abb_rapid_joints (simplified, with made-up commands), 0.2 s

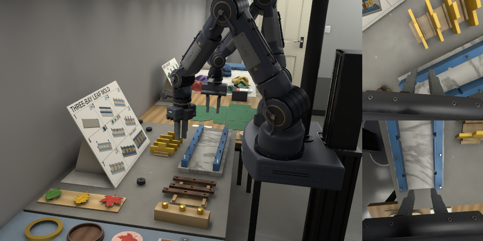R joints 2 13 -1 131 -33 39 -67, 320 -241 133, 0 0 -100, 100 -1 0, 34. L joints -35 43 -12 107 -15 40 3, 410 42 101, 0 0 -100, -57 -82 0, 24. Torso joints 589. Base. Camera 191 1263 570, 17 -94 -31, -98 -19 3
T_ROB_R: MoveAbsJ [2.5,12.8,-0.7,131.5,-32.5,38.8,-66.7], v10, fine, tool0;
T_ROB_R: g_MoveTo 33.6;
T_ROB_L: MoveAbsJ [-34.6,43.4,-12.3,107.4,-15.5,39.8,2.9], v10, fine, tool0;
T_ROB_L: g_MoveTo 23.6;
Set_torso [588.9];
Set_base [0.0,0.0,0.0];

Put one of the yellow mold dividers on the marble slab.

T_ROB_R: MoveAbsJ [2.5,12.8,-0.8,131.6,-32.6,38.7,-66.6], v10, fine, tool0;
T_ROB_L: MoveAbsJ [-35.7,49.7,-15.7,95.7,-8.9,44.4,16.1], v300, fine, tool0;
Set_base [-0.1,-0.1,0.0];
